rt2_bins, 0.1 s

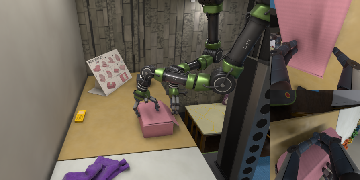R 353 -11 54, 11 64 -76, -2 76 65, 0, tips 0 -2 142, 12 3 146, -12 4 146. L 515 3 84, -26 -2 -96, 96 7 -26, 96, tips 0 57 145, 12 -55 146, -12 -56 147. Base. Camera 665 873 643, -9 -90 -43, -99 11 -4

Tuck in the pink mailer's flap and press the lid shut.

0 125 128 125 128 127 118 255 128 128 128 128 128 128 128 129 128 128 128 129 128 132 128 62 128 128 128 128 128 128 128 128 128 128 128 128
